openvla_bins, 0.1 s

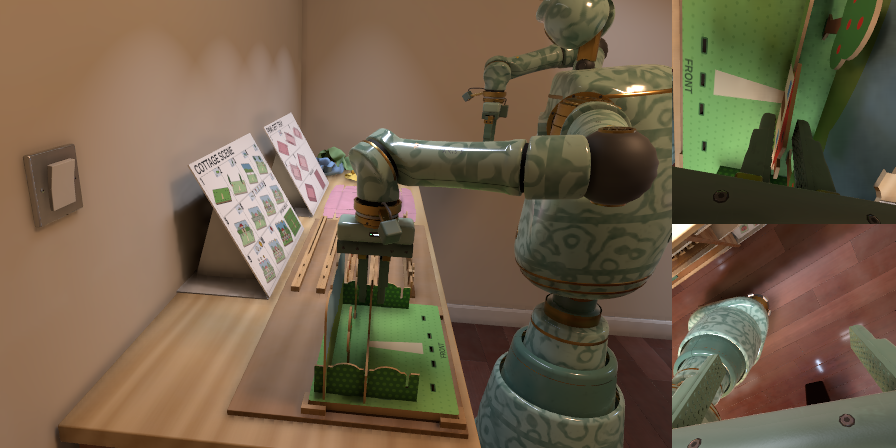R 477 -259 1523, -3 95 32, 39 -29 88, 110. L 56 109 757, -3 95 32, -99 -6 9, 17. Base. Camera 461, 3 -95 -32

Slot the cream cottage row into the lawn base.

128 128 128 128 128 128 255 128 128 128 128 128 128 39 128 128 128
